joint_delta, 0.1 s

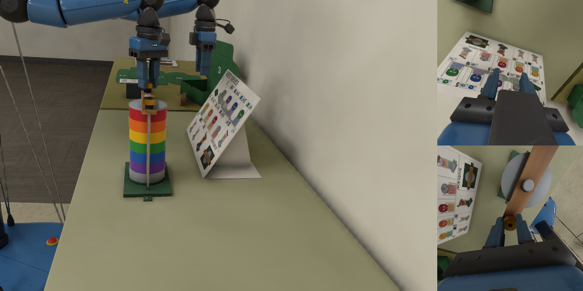R joints -31 35 69 0 -104 -124, 553 72 267, 0 0 -100, -42 -91 0, 27. L joints 7 35 71 0 -106 -150, 631 286 283, 0 0 -100, -61 80 0, 46. Torso joints 825. Base. Camera 1046 -815 513, -27 88 -38, 94 33 9

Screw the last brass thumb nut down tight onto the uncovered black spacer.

R500501498501501775473 L500501498500501500500 B500500500
